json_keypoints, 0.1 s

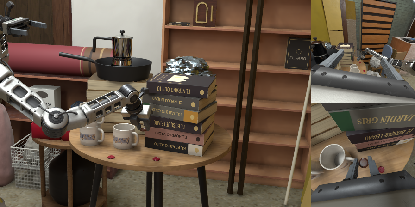R 578 -427 117, 57 24 -79, 48 -88 7, 28. L 326 -10 482, 41 -91 -7, -90 -39 -17, 110. Camera -441 -1627 652, 65 72 -27, 75 -66 3
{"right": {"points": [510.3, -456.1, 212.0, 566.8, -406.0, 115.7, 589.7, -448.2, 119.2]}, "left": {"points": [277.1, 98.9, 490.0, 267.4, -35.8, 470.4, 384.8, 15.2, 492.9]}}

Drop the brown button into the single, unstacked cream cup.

{"right": {"points": [504.5, -408.8, 226.3, 559.2, -367.2, 127.4, 569.9, -384.1, 128.3]}, "left": {"points": [277.3, 98.9, 490.0, 267.6, -35.8, 470.3, 385.1, 15.3, 492.8]}}
